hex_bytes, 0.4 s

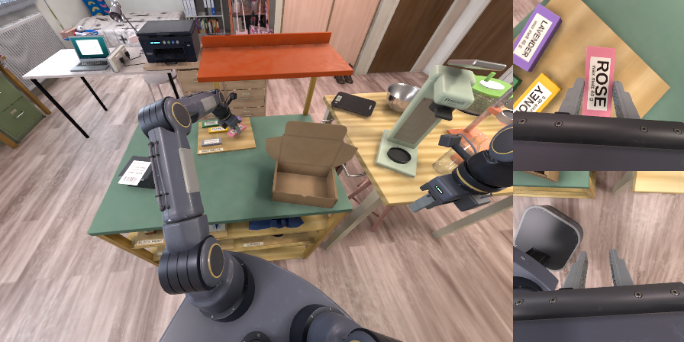R 415 416 216, -1 100 8, 98 0 21, 30. L -103 592 726, 29 90 32, 74 0 -67, 39. Base. Camera 650, 0 79 62, 100 0 0

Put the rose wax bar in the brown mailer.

800800800800800800BAC7E582A7DE8098057F6BA3800800800
